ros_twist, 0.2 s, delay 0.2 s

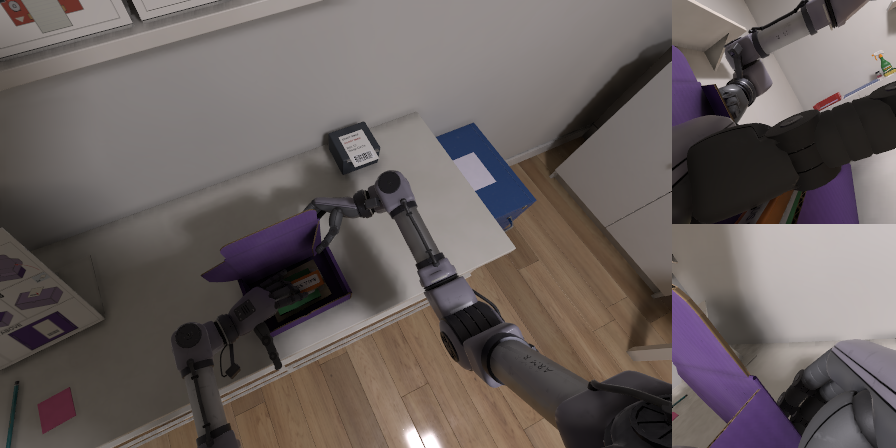R 502 -87 965, -40 81 -42, 90 44 -1, 39, tips 14 9 124, 22 67 126, 5 60 126, -12 59 122, -31 59 109. L 399 15 858, 1 -60 -80, -27 77 -58, 79, tips 121 2 41, 25 -100 126, 5 -84 125, -14 -82 122, -41 -110 98. Base. Camera 215 -26 1662, 38 -18 -91, -42 -91 0

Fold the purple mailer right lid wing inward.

right_twist: {linear: {x: 0.007, y: 0.002, z: 0.002}, angular: {x: -0.01, y: 0.00, z: -0.33}}
right_gripper: {position: 0.000}
right_thumb: {thumb_x: 0.009, thumb_y: 0.076, thumb_z: -0.028}
right_index: {index_x: -0.002, index_y: -0.040, index_z: -0.015}
right_middle: {middle_x: 0.000, middle_y: -0.038, middle_z: -0.018}
right_ring: {ring_x: 0.000, ring_y: 0.000, ring_z: 0.000}
right_little: {little_x: 0.000, little_y: 0.000, little_z: 0.000}
left_twist: {linear: {x: 0.000, y: 0.000, z: 0.000}, angular: {x: 0.00, y: 0.00, z: 0.00}}
left_gripper: {position: 0.077}
left_thumb: {thumb_x: 0.000, thumb_y: 0.000, thumb_z: 0.000}
left_index: {index_x: 0.000, index_y: 0.000, index_z: 0.000}
left_middle: {middle_x: 0.000, middle_y: 0.000, middle_z: 0.000}
left_ring: {ring_x: 0.000, ring_y: 0.000, ring_z: 0.000}
left_little: {little_x: 0.000, little_y: 0.000, little_z: 0.000}
cmd_vel: {linear: {x: 0.000, y: 0.000}, angular: {z: 0.00}}
